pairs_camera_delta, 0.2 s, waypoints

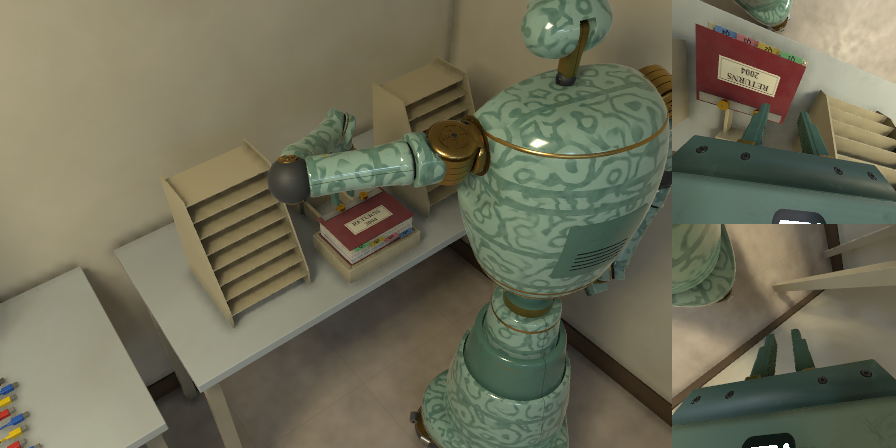R 723 175 1863, -14 29 95, -33 -91 23, 22. L 18 -71 1553, 6 73 68, -75 49 -45, 40. Base. Camera 2041, -6 -73 -69

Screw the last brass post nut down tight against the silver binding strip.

done
